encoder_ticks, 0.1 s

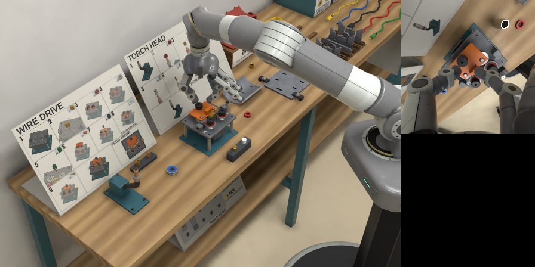R joints 14 56 -56 84 23 82 95, 472 -452 1014, -3 5 -100, -96 27 5, 24, tips 0 -25 176, 30 122 160, 0 22 177, -30 124 157. Torso joints 839. Base. Camera 878 988 2221, -20 -71 -68, -96 26 0
2204,2681,1412,3005,2312,2986,3128,24,0,-25,176,30,122,160,0,22,177,-30,124,157,839,0,0,2048

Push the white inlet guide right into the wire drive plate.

2228,2634,1405,3082,2334,3076,3170,25,0,-26,177,30,126,156,0,23,178,-30,124,157,839,0,0,2048
